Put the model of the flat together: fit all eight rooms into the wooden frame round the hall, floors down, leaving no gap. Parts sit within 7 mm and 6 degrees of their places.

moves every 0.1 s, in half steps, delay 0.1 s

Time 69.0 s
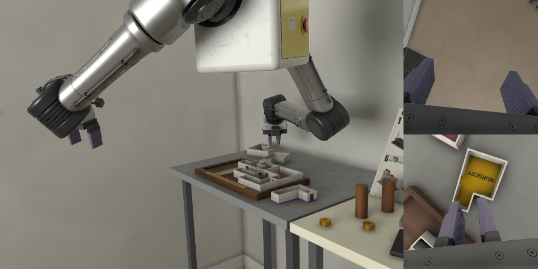C511 R569591638506589545599500488022e592553538 L406561538507599515580503440094e423522452

R500514558498550502500e544440616
R500522566500552502500e504460610
R498530560500542500500e482480584
R498534542500526500500e476492556
R500530522500512500500e484498528
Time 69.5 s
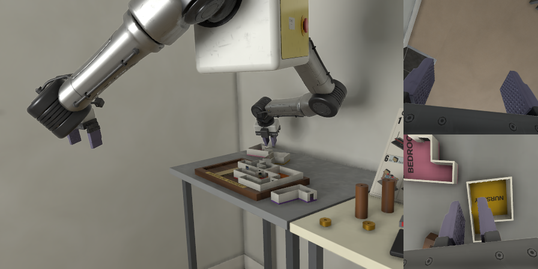C511 R568597653523589539586500450022e601540566 L406560538507599515580503440094e423522452

R500522508e492500510
Re498500502
hold
hold
hold
R500508500
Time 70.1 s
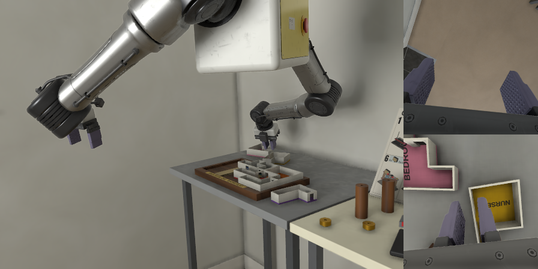C511 R568600655524589538585500447022e599539570 L406560538507599515580503440094e423522452

R500518500
R500530500500500502500e496498506
R500536498e498496510
R502532500e496498510
R500522500e496500506
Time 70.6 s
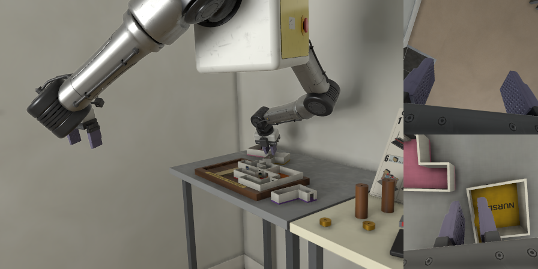C511 R568607655524589538585500447022e598539571 L406560538507599515580503440094e423522452

R500510500e498500504
hold
R500500500
hold
R500500500500500500478
R500500500
hold
